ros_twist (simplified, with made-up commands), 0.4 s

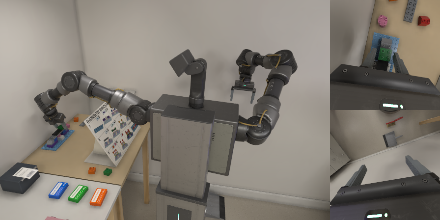R 563 -205 248, 0 0 -100, 0 100 0, 110. L 173 870 70, 40 6 -91, 15 -99 0, 48. Base. Camera -839 -133 833, 85 26 -45, 30 -95 1

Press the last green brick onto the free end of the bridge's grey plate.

right_twist: {linear: {x: 0.000, y: 0.000, z: 0.000}, angular: {x: 0.00, y: 0.00, z: 0.00}}
right_gripper: {position: 0.110}
left_twist: {linear: {x: -0.006, y: -0.041, z: 0.113}, angular: {x: 0.00, y: 0.00, z: 0.00}}
left_gripper: {position: 0.048}
cmd_vel: {linear: {x: 0.000, y: 0.000}, angular: {z: 0.000}}
